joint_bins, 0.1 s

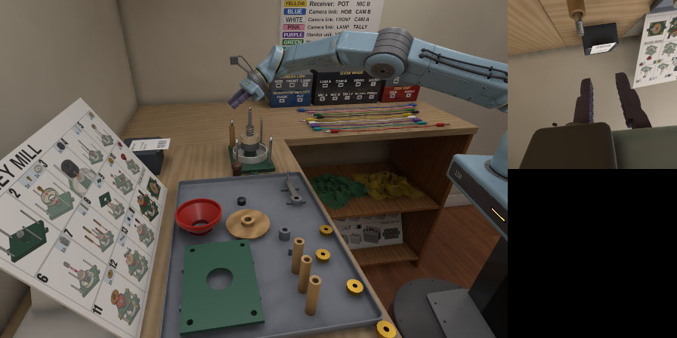R joints 7 71 -43 44 80 71 74, 860 -178 173, 73 36 -58, -45 89 -1, 27. Torso joints 582. Camera 710 713 451, 8 -86 -50, -100 -9 0

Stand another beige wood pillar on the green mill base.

117 120 127 145 124 126 127 96 128
